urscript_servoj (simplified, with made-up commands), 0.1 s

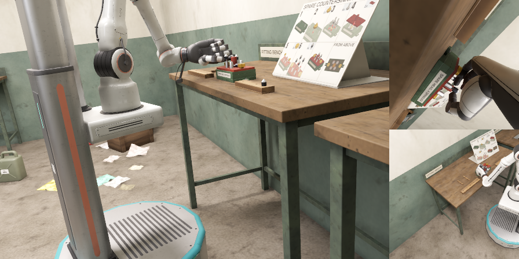R joints -21 9 144 -135 96 35, 496 -141 950, 3 -100 -2, 100 3 -3, 11, tips 24 43 154, 25 90 157, 9 62 103, -14 58 89, -31 57 81. Torso joints 400. Base. Camera -375 -1227 1058, 50 82 -28, 83 -55 -11
servoj([-0.3579, 0.1631, 2.5157, -2.3564, 1.6828, 0.6071])
rq_move(234)
set_thumb([0.024, 0.043, 0.154])
set_index([0.025, 0.090, 0.157])
set_middle([0.009, 0.062, 0.103])
set_ring([-0.014, 0.058, 0.089])
set_little([-0.031, 0.057, 0.081])
set_torso([0.400])
set_base([0.000, 0.000, 0.0000])

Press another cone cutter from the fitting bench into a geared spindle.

rq_move(235)
set_thumb([0.024, 0.044, 0.154])
set_index([0.024, 0.089, 0.156])
set_middle([0.009, 0.062, 0.105])
set_ring([-0.014, 0.058, 0.092])
set_little([-0.031, 0.056, 0.084])
set_base([0.000, 0.000, 0.0001])
